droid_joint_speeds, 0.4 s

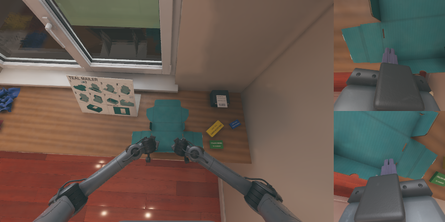R joints 8 22 -58 88 -13 -65 38, 346 -77 799, 25 0 -97, 54 -83 14, 2. L joints 6 23 -53 88 -15 -64 53, 356 95 802, 25 0 -97, -28 -96 -7, 2. Torso joints 693. Base. Head 0 69. Camera 216 0 1720, 36 0 -93, 0 -100 0

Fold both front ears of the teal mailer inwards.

[0.35, 0.02, -0.63, -0.04, -0.25, 0.03, -0.67, 1.00, -0.23, -0.03, 0.33, 0.06, 0.18, 0.01, 0.35, 1.00, 0.000, 0.000, 0.000, 0.000, 0.00, 0.00]
